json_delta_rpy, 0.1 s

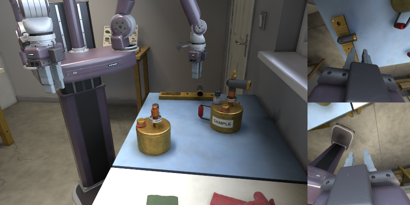R 325 -209 274, 1 0 -100, 57 -82 0, 30. L 297 436 154, 0 -2 -100, 33 -94 2, 24. Base. Camera 997 -320 486, -74 52 -42, 59 80 -5

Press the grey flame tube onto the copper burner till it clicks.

{"left": {"position": {"x": -6.7, "y": 16.7, "z": -7.0}, "rotation": {"roll": -0.2, "pitch": 0.0, "yaw": 5.7}}}
